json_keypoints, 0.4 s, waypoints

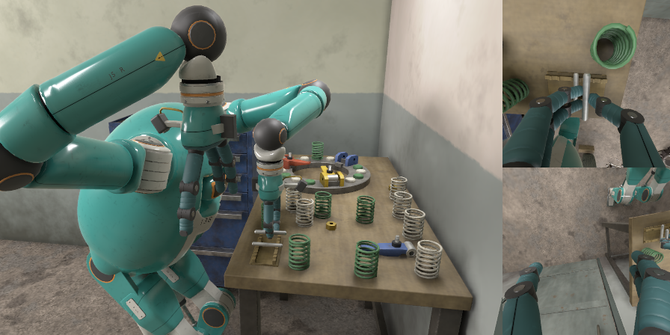R 328 -419 1069, 0 0 -100, 0 100 0, 126, tips 0 -75 146, 12 74 147, -12 74 147. L 344 -122 872, 0 0 -100, 14 -99 0, 4, tips 0 10 145, 12 -11 146, -12 -11 146. Base. Camera 544 -878 1287, -29 90 -31, 95 30 -2
{"right": {"points": [327.8, -419.5, 1189.0, 327.7, -492.0, 1068.7, 327.5, -345.9, 1069.4], "thumb": [0.0, -74.9, 145.6], "index": [11.5, 73.6, 146.7], "middle": [-11.5, 73.6, 146.7]}, "left": {"points": [344.0, -122.6, 992.2, 346.0, -134.3, 872.2, 342.5, -110.3, 872.2], "thumb": [0.0, 10.4, 144.7], "index": [11.5, -11.0, 146.2], "middle": [-11.5, -10.9, 146.3]}, "base": [0.0, 0.0, 0.000]}

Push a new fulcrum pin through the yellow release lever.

{"right": {"points": [327.9, -418.9, 1189.2, 327.8, -491.4, 1069.0, 327.6, -345.3, 1069.5]}, "left": {"points": [380.2, -19.3, 1026.4, 382.3, -29.1, 906.4, 378.5, -9.5, 906.4], "thumb": [0.0, -3.5, 138.7], "index": [11.5, 1.0, 141.2], "middle": [-11.5, 1.6, 140.8]}, "base": [-0.2, 0.1, 0.000]}
